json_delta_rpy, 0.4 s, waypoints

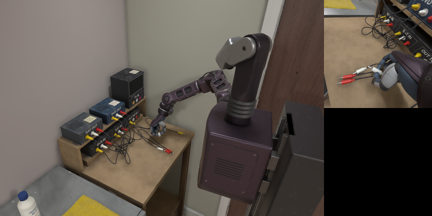R 408 -379 859, -35 16 -92, 87 43 -25, 1, tips 15 29 90, 16 47 91, 5 38 53, -8 35 48, -18 35 43. Base. Camera 56 538 1619, 30 -80 -51, -93 -37 3

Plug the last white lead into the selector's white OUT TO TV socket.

{"arm": {"position": {"x": 49.0, "y": -30.6, "z": 0.4}, "rotation": {"roll": 1.9, "pitch": 2.5, "yaw": -49.5}, "grip": 0.00, "thumb": {"thumb_x": 2.0, "thumb_y": 11.8, "thumb_z": -6.1}, "index": {"index_x": 1.7, "index_y": -11.9, "index_z": -7.3}, "middle": {"middle_x": 0.0, "middle_y": 0.0, "middle_z": -0.1}, "ring": {"ring_x": -1.0, "ring_y": 0.9, "ring_z": -0.9}, "little": {"little_x": 0.5, "little_y": -0.6, "little_z": 0.4}}, "base": {"forward": -0.2, "left": 0.0, "turn_left": 0.0}}
